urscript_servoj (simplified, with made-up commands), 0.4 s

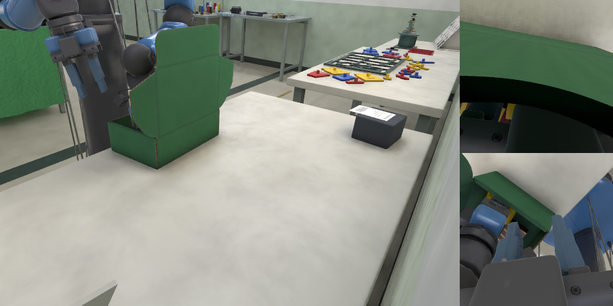R joints -7 -27 139 8 -98 38, 302 -158 184, 21 17 -96, -46 -85 -25, 36. L joints -49 0 87 -12 -82 68, 358 -31 22, 21 7 -98, 31 -95 -1, 61. Torso joints 773. Base. Camera 1044 -367 408, -68 57 -47, 62 78 4
right: servoj([-0.1197, -0.4791, 2.4230, 0.1428, -1.7080, 0.6634])
right: rq_move(157)
left: servoj([-0.8500, -0.0068, 1.5229, -0.2088, -1.4349, 1.1829])
left: rq_move(90)
set_torso([0.773])
set_base([0.000, 0.000, 0.0000])

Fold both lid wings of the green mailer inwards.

right: servoj([-0.1189, -0.4777, 2.4211, 0.1432, -1.7082, 0.6627])
left: servoj([-0.8502, -0.0059, 1.5223, -0.2080, -1.4352, 1.1826])
